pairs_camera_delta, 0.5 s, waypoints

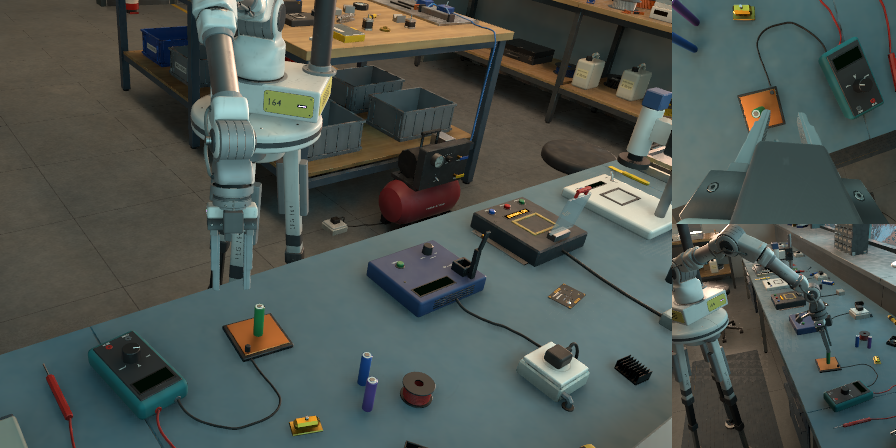R -180 100 1084, -5 96 26, -97 1 -23, 40. Camera 783, 11 -86 -50

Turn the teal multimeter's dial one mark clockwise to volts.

position x=-133 y=+11 z=-50 rotation rx=-5.7 ry=+0.1 rz=-1.4 grip=+5
